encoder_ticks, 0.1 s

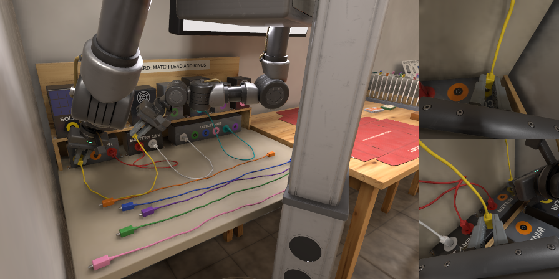R joints -2 9 -33 101 3 -50 73, 483 -80 113, 65 28 -70, 40 66 64, 14. L joints 29 -3 -50 52 10 -56 5, 611 55 40, 51 6 -86, 48 81 34, 14. Torso joints 917. Base. Camera -120 553 437, 41 -83 -38, -89 -45 2
2028,2156,1675,3198,2084,1482,2881,14,2376,2013,1483,2644,2164,1414,2110,14,917,0,0,2048

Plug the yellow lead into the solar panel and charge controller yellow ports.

2030,2155,1678,3194,2078,1483,2885,0,2401,1989,1492,2583,2152,1440,2113,0,917,0,0,2048
